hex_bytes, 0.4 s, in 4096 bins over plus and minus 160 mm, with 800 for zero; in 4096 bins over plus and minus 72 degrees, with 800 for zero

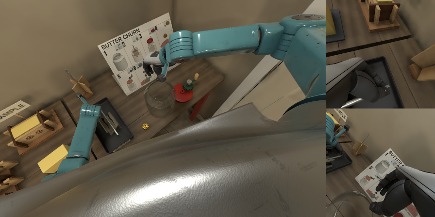R -38 472 367, 0 100 0, -75 0 66, 28, tips 15 25 125, 21 68 126, 4 69 125. L -358 693 325, 4 62 78, 63 -62 46, 0, tips 18 -38 124, 16 -54 126, 6 -45 62. Base. Camera 736, 0 91 41, 100 0 0

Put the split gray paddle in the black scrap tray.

7EF7FF7FD7FF801844B3C8008008008008008008008008007EE7E98138068027ECFF37EC87F82F7EB782839800800800800800800
